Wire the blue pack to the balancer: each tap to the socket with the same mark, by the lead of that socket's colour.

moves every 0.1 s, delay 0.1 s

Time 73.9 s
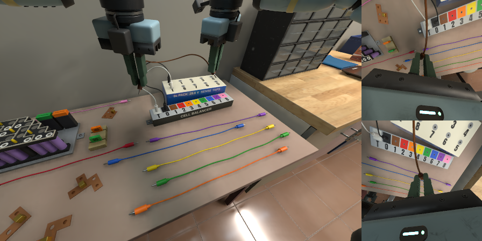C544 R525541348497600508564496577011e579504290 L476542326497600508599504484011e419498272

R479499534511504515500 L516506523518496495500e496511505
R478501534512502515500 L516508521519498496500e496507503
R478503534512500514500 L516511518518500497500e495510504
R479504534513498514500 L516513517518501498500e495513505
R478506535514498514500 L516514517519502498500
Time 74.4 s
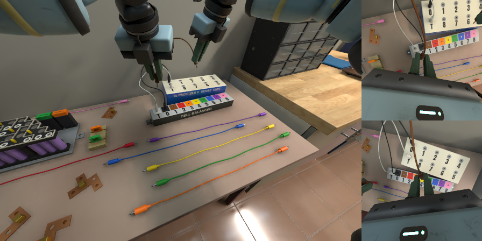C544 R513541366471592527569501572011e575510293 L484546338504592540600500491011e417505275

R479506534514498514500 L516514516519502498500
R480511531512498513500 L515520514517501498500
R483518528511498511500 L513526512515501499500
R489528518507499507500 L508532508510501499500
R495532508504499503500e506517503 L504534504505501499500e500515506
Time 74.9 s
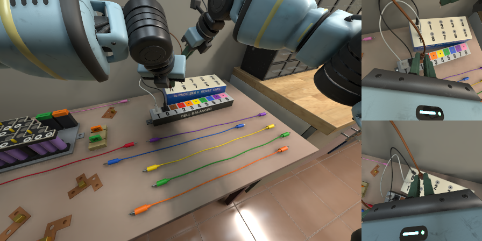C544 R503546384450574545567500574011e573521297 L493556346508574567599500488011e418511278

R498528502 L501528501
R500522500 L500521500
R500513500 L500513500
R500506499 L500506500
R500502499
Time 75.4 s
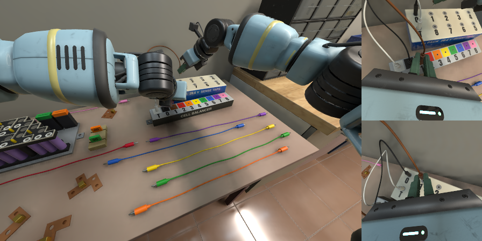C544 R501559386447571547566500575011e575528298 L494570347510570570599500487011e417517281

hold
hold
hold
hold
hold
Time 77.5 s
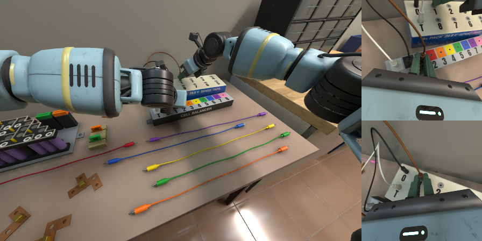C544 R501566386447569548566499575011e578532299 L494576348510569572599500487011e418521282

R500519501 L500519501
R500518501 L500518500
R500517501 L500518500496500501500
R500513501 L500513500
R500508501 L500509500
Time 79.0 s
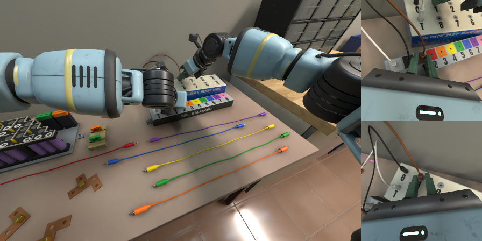C544 R501567386447571547566500575021e577531299 L494577347509571570599500487021e418521282

hold
R503496498 L500496496
R508487493 L498487489
R513477487500500499500 L495477483499501501500
R514473482499498496500 L490471479498504504500e487477488
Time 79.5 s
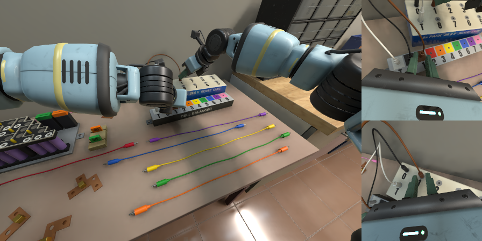C544 R504563384447571547566500575020e579530298 L493573344509571570599500487020e417520281

R511476482498496493500 L484470481496507507500e483476485
R505481483498494490500 L477473487494510510500e481480484
R502486484497493488500 L474477491492512512500e481483484
R501487484497493487500 L474477493492513512500e481489486
R501487484497493487500 L474476493493513512500e482498490
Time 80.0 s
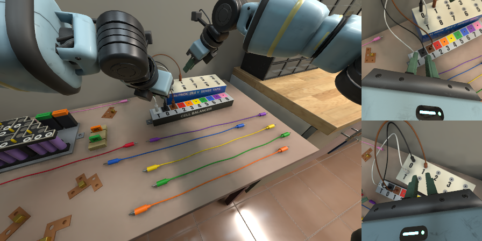C544 R508551374456581539558492581020e583520295 L482558336508579561594514469020e408508273

R501488484496493487500 L474478492493513512500e485500492
R501489484496493487539 L474481493492513512540e487501493
R501490484497493488500 L473483493492512512500e490504496
R502492484497493488500 L473487493493512513500
R501494484497493487500 L474490493493513513500
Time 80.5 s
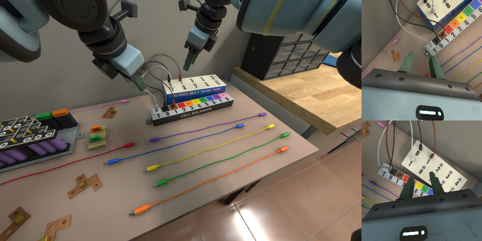C544 R508545365472591529544485589046e575512294 L468547332503588548579527445047e400508269

R501495484497493487500 L474493493493513512500
R501497484497493487500 L474496493493513512500
R501498484497493487500e486489496 L474498493492513512500
R501499484497494488500 L474500493492512512500
R501499484497493488500 L473500493493512513500
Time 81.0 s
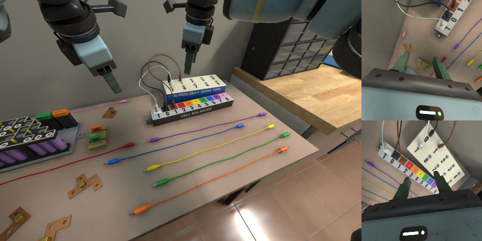C544 R509543356492597521527482594059e568507292 L453544329493593536555533423060e395508266

R501500484496493487500 L474500493493513513500
R501500484496493487500 L474500493493513512500
R501499484497493487500 L474500493493512512500e494497493
R501499484497493487500 L475500493493512512500e495496493
R501499484497493488500 L475500493492513512500e495497494
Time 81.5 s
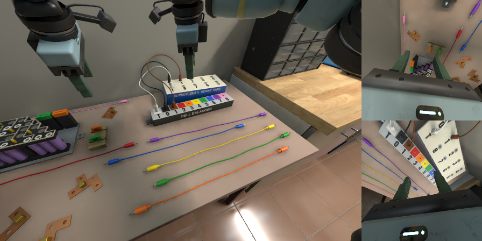C544 R510543347513598516510483598059e561504291 L439544325478594527526532409060e392507263

R501499484497493488500 L474500493492513513500
R501499484497493487500 L474500493493512513500
R500499484497493487500 L474500493493512512500
R500499485497494487500 L474499493493513512500
R501498484497494487500e487494494 L475498493493513512500
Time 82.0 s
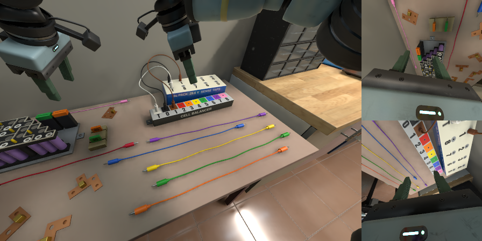C544 R510542338534593513493488599059e555502289 L424544321463590521497521402060e388507259

R501497484497493488500e489493494 L475496493493512512500
R501496484497493488500e489495495 L476494493493512512500
R501495486497493488500e488496496 L477493494493512511500
R500496488497495490500e490496495 L480494495494510510500
R500497491498497493500e493494494 L486495497496507507500
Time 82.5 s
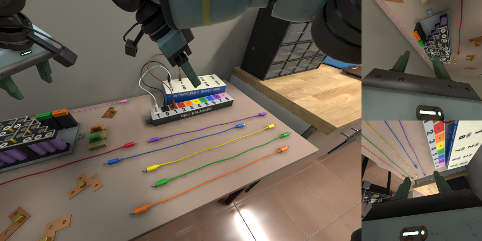C544 R510540330553583514479497598059e549499286 L411541317448583520471505404060e384506255

R500499494499498496500e495495495 L492498498497504504500
L496499499
R500500500
hold
hold
B499502504
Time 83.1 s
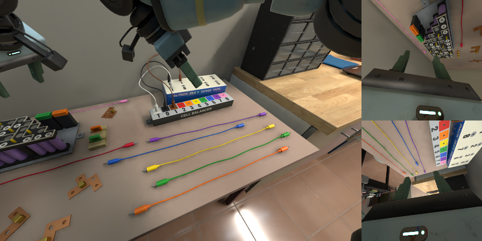C544 R510540328557581514477500597059e546497284 L408540317445581520466500406060e382506253

B495508514
B490516529
B485523542
B482527550
B480529553
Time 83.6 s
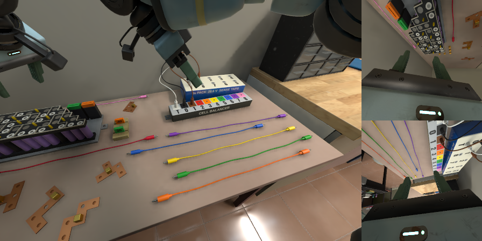C544 R510540328557581514477500597059e550497284 L408540317445581520466500406060e385506256

B481527551
B485523544
B489517532
B494509517
L503500501500500501500
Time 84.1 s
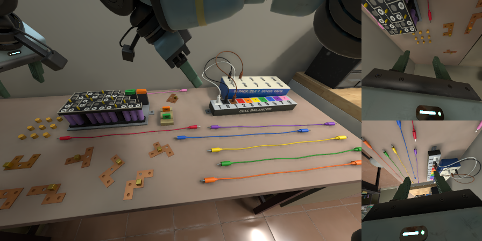C544 R510540328557581514477500597059e548497284 L408540317446581520466500406060e384506254

hold
hold
hold
hold
hold
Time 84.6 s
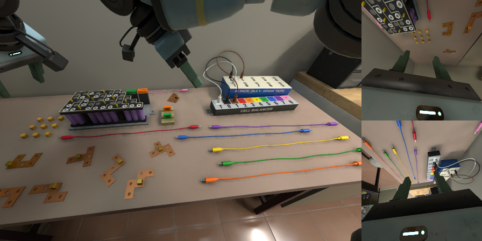C544 R510540328557581514477500597059e547497284 L408540317445581520466500406060e383506253

hold
R500511500 L500511500
R501524500 L500524501
R502538500 L501537502
R502546501e504515510 L502545502
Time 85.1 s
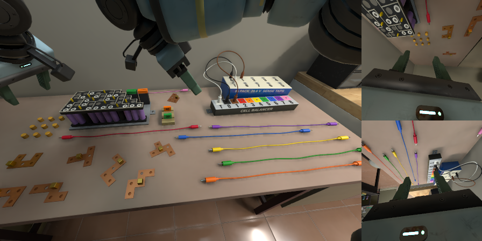C544 R511547328557581514477499597059e547499286 L408547317445581520466500406060e382508254

R501547500 L501547501
R500543499 L500544501e496515504
R500534500 L500534500
R501524500 L501523500
R500513500 L501513500
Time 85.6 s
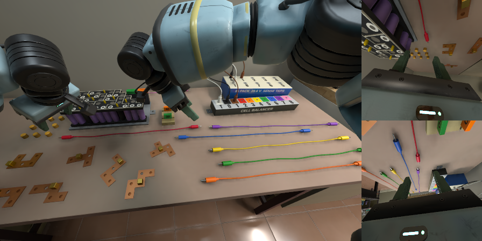C544 R511569328557581514477500597059e549508291 L409569317445581520466500406060e380517257

R500505500 L500505500
L500501500
hold
hold
R502505500500499497461 L497506500501500503460
R504511500501499494500 L494513500502500506500
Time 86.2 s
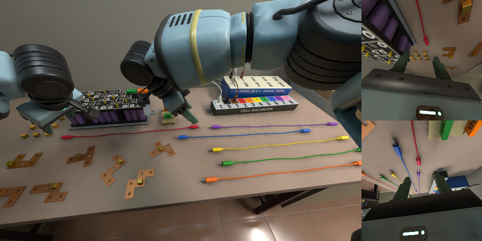C544 R511572328557581514477500597059e549510292 L409571317445581520466500406060e380519257

R505518500502499491500 L491521500503500508500
R506521500503498490500e486509500 L489524500504500509500
R505522500502499493500 L492524500503500507500
R502520500501500497500 L497521500501500504500
R501516500 L500516500
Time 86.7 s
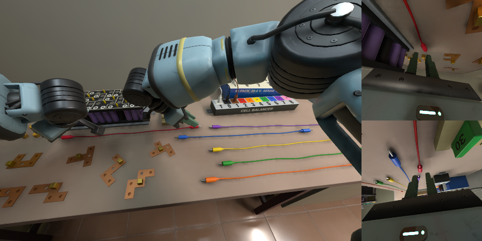C544 R514581328568571518475500597020e544514292 L404582317434572524466500406020e380523259

R500511500 L500511500
R499505500 Le501500501
hold
hold
hold
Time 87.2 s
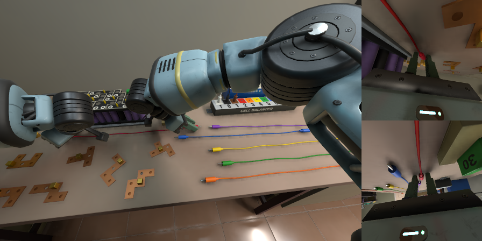C544 R514586328568571518475500597020e542517293 L404587317433571524466500406020e380525261

R500502500500500500480 L500501500500500500480
hold
hold
hold
hold
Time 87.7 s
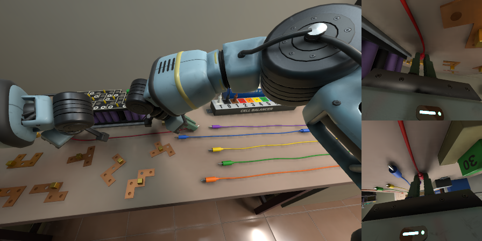C544 R514586328569570518475500597011e542517293 L404587317433570524466500406011e380525261

hold
R500502501500500500511
hold
hold
R500502502
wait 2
R500497502500499501500
R500487502
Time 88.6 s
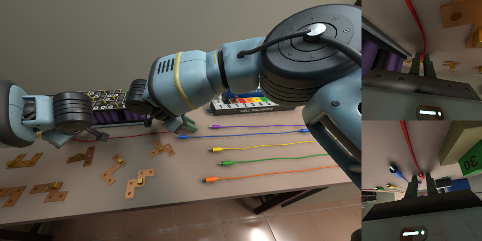C544 R514586328569570518475500597021e542518293 L404587317433570524466500406011e381525261

R498476500499500504538
R494469499497500508500e511481496
R493471500497500510500e511480495
R494477500498500509500e511486497
R496487499498500506500e508495500
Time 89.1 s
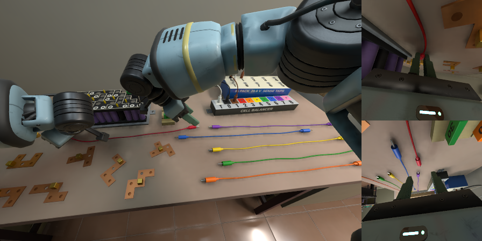C544 R512574328561577516474500597055e547510292 L404587317433570524466500406011e381525261

Re503497499
R499501501
hold
R500501500
hold
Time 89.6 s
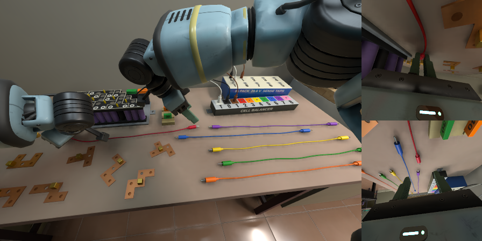C544 R511570328557581515474500597060e548508291 L404587317433570524466500406011e381525261

hold
R501506500501501497460
R502513500502501494500
R502520500502501492500
R502524500503502490500
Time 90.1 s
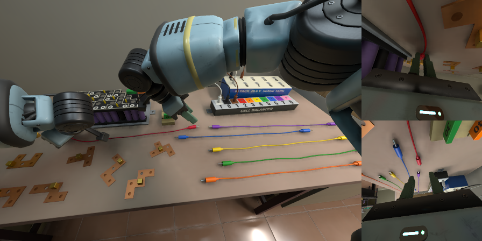C544 R511574328562577516475500597030e546510291 L404587317433570524466500406011e381525261

R501524499502501493500
R501522499501500497500
R501517500
R500510500
R499505500
